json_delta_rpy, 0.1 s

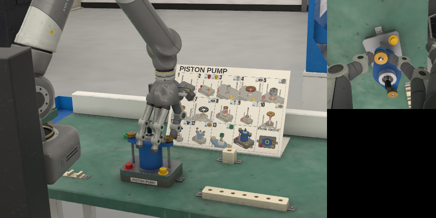R 430 -259 151, 0 0 -100, -90 45 0, 25, tips 0 -27 176, 30 95 176, 0 22 178, -30 95 177. Base. Camera -1073 -658 745, 92 25 -31, 25 -97 -4

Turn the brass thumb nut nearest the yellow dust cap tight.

{"arm": {"position": {"x": 0.3, "y": 0.0, "z": 1.3}, "rotation": {"roll": 0.0, "pitch": 0.0, "yaw": 9.6}, "grip": 0.19, "thumb": {"thumb_x": 0.0, "thumb_y": -1.6, "thumb_z": 0.2}, "middle": {"middle_x": 0.0, "middle_y": 1.4, "middle_z": 0.2}}}
